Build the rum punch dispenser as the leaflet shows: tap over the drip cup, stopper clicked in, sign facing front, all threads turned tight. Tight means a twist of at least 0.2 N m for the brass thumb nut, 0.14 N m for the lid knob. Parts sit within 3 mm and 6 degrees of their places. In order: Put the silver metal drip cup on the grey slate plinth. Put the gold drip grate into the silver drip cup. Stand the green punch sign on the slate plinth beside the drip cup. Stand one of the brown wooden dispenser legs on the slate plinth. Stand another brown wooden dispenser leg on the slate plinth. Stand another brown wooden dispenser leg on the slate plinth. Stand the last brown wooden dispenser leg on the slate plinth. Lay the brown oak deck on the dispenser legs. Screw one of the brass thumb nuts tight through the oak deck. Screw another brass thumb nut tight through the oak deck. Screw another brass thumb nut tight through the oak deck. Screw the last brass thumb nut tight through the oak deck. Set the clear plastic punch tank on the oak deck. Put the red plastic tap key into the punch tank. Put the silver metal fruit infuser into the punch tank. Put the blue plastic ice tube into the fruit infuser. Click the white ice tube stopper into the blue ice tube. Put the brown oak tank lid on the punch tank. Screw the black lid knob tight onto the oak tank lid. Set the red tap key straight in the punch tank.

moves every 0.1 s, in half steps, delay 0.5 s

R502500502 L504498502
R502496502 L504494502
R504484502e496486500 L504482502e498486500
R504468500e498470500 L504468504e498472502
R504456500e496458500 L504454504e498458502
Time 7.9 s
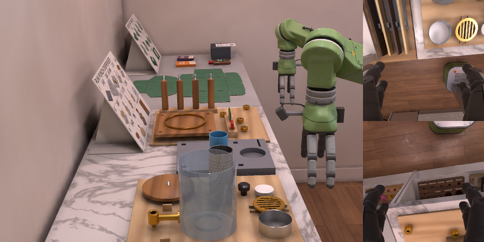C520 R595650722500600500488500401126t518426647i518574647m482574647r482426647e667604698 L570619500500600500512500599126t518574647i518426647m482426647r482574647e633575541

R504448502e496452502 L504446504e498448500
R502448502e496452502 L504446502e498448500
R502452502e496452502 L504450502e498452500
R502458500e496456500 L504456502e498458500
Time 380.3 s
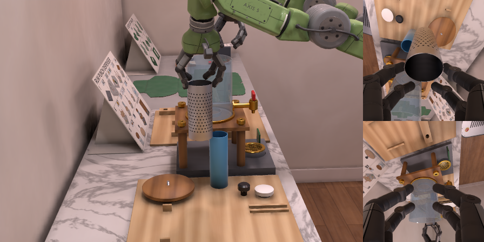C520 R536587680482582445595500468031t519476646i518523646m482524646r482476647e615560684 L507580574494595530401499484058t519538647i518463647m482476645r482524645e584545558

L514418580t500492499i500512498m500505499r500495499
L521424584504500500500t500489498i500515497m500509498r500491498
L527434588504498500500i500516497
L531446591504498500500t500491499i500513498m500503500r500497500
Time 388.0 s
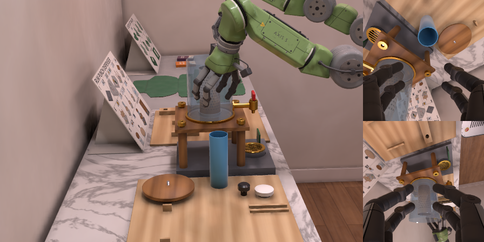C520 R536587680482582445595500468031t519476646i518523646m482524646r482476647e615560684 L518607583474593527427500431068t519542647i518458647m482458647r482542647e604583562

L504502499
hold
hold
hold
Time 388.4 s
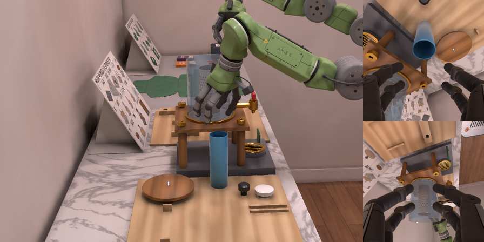C520 R536587680482582445595500468031t519476646i518523646m482524646r482476647e615560684 L518615580473593527429500430068t519542647i518458647m482458647r482542647e606588561

hold
hold
L503498501
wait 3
L502506499
L502516499500498500500
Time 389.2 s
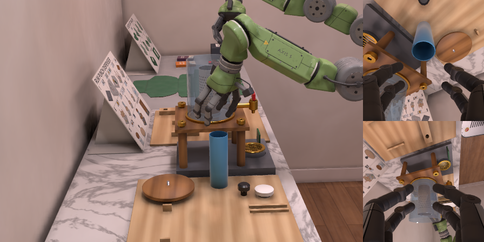C520 R536587680482582445595500468031t519476646i518523646m482524646r482476647e615560684 L518615580474593527429500430068t519542647i518458647m482458647r482542647e606588561

L504530499
L504540499
L502544499
L502536499
L502524499
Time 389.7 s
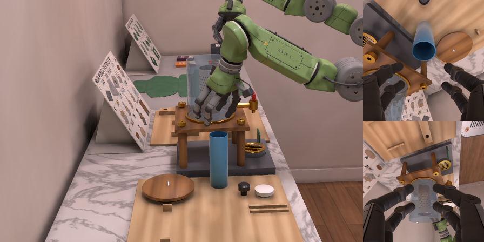C520 R536587680482582445595500468031t519476646i518523646m482524646r482476647e615560684 L518617580474593526429500429068t519542647i518458647m482458647r482542647e606589561

L502514499
L504506499
hold
hold
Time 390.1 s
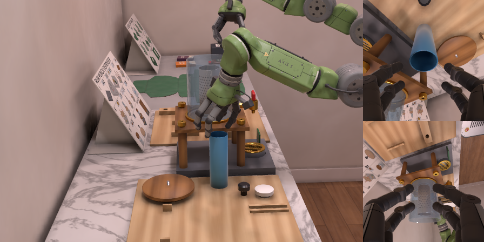C520 R536587680482582445595500468031t519476646i518523646m482524646r482476647e615560684 L518626580474593526430500429068t519542647i518458647m482458647r482542647e608593561

hold
Lt500495500i500505500m500506500r500494500
Lt500489500i500511500m500511500r500489500
Lt500488500i500512500m500512500r500488500
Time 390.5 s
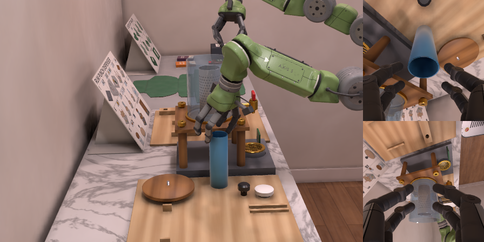C520 R536587680482582445595500468031t519476646i518523646m482524646r482476647e615560684 L518628580473593526430500429068t519542647i518458647m482458647r482542647e608595561

Lt500497499i500504499m500504499r500496499
Lt500493498i500510498m500510498r500490498
Lt500490498i500515497m500514497r500486497
Lr500487497
L502492499t500489498i500515497m500509498r500491498
L502486499i500514497
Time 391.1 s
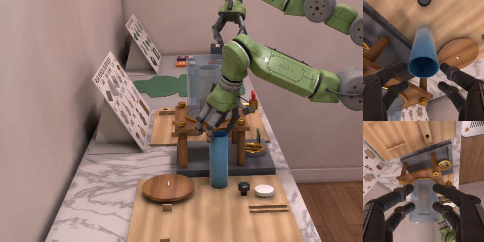C520 R536587680482582445595500468031t519476646i518523646m482524646r482476647e615560684 L518628580473593526430500429049t519532647i518467647m482468647r482532647e608595561

L504478499t500492499i500511498m500498501r500502501
L504474499t500494499i500508499m500495502r500505502
L502472499t500495499i500506499m500493502r500507502
L502476499t500496499i500505499m500494501r500506501
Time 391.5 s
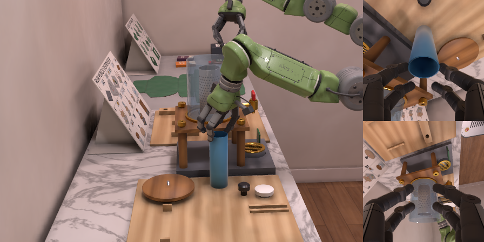C520 R536587680482582445595500468031t519476646i518523646m482524646r482476647e615560684 L518628580473593526430500429046t519531646i518469646m482481644r482519644e608594561

L502482499t500497499i500505499m500495501r500505501
L502488499i500504500m500496501r500504501
Lt500495499i500507499m500501500r500499500
L504498499t500492499i500512498m500506499r500494499
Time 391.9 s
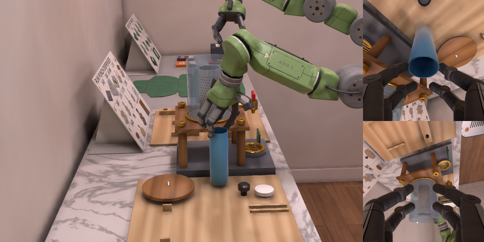C520 R536587680482582445595500468031t519476646i518523646m482524646r482476647e615560684 L518624580473593526430500429047t519531647i518468647m482480645r482520645e607592561

Lt500490498i500515496m500509497r500491497
Lt500491498i500514497m500506498r500494498
L503494501t500494499i500509498m500499500r500501500
L501486502t500495499i500507499m500495502r500505502
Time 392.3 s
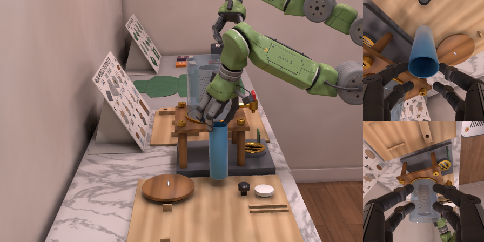C520 R536587680482582445595500468031t519476646i518523646m482524646r482476647e615560684 L518620580473593526430500429047t519531646i518468647m482474646r482526646e607591561

L500472504501502502500t500496499i500505499m500494502r500507502
L497454510501504502500t500497499i500505499m500495501
L493434515500504500500i500504500m500496501r500504501
L491416521498506501500i500505499
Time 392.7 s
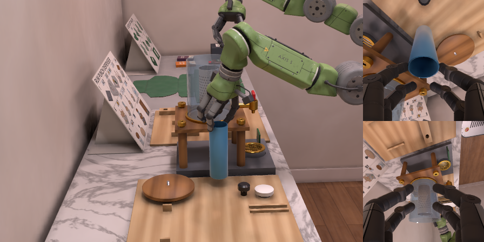C520 R536587680482582445595500468031t519476646i518523646m482524646r482476647e615560684 L518620580473593526430500429046t519531647i518469647m482482644r482518644e607591561

L490402523498508501500t500493499i500509498m500503499r500497499e464440512
L488394526498508501500t500492498i500513497m500507498r500493498e458436514
L489390528499508503500t500491498m500507498r500493498
L490392530501508502500t500492499i500511498m500504499r500496499
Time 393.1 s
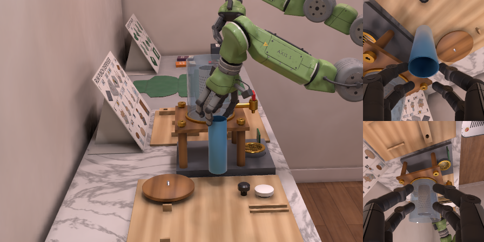C520 R536587680482582445595500468031t519476646i518523646m482524646r482476647e615560684 L517613582473592527428500430047t519531647i518468647m482476646r482525646e604585562

L490390530501510502500t500494499i500509498m500499500r500501500
L490390530499510503500t500495499i500507499m500496501r500504501
L491392531499510503500t500496499i500506499m500495501r500505501
L491392533499510503500t500497499i500505499m500495501r500505501
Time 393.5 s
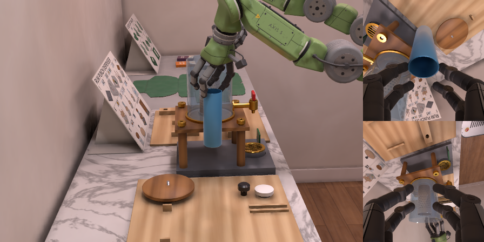C520 R536587680482582445595500468031t519476646i518523646m482524646r482476647e615560684 L514592587474593527425498434046t519531646i518468646m482478645r482522645e597571565

L491392538499510503500i500504499m500496501r500504501
L493392539499512503500t500495499i500507499m500499500r500501500
L497394542499514503500t500492499i500512498m500505499r500495499
L497398544499514503500t500489498i500515497m500509498r500491498
